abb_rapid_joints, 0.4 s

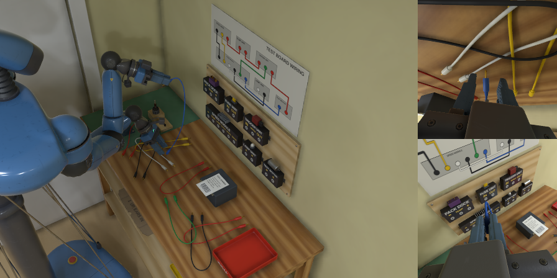R joints -34 50 112 -71 -110 19, 586 -109 448, 66 -62 -42, -69 -72 0, 10. L joints -21 21 93 19 -89 145, 578 -52 41, 26 -45 -85, 87 50 0, 38. Torso joints 593. Base. Camera -345 -1181 1437, 54 49 -68, 67 -74 0
T_ROB_R: MoveAbsJ [-34.4,50.1,111.8,-70.7,-110.2,18.8], vmax, fine, tool0;
T_ROB_R: g_MoveTo 10.5;
T_ROB_L: MoveAbsJ [-20.7,21.2,93.3,19.4,-89.2,144.8], vmax, fine, tool0;
T_ROB_L: g_MoveTo 37.8;
Set_torso [593.3];
Set_base [0.0,0.0,0.0];

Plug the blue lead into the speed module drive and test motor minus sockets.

T_ROB_R: g_MoveTo 0.4;
T_ROB_L: MoveAbsJ [-22.2,23.4,89.2,18.8,-86.7,145.3], vmax, fine, tool0;
Set_base [0.1,0.1,0.0];
